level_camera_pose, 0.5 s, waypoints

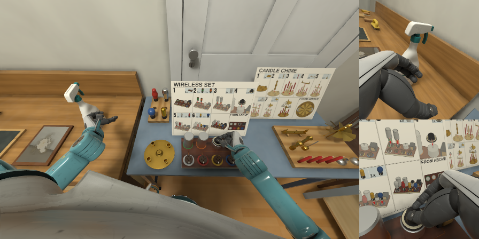R 199 533 285, -44 79 44, 70 -1 72, 1, tips 15 34 125, 16 56 125, 6 44 74. L -333 445 355, 24 52 82, 96 -1 -27, 60, tips 15 -9 124, 21 -85 126, 4 -84 126. Base. Camera 626, 0 80 60, 100 0 0
R550633321456579544570499572001t500500500i500500500m500500500 L417611339524552582596499473060t500500500i500500500m500500500 B500500500

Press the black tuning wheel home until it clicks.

R550634322456579544570499572000t500506497i501495498m500500496
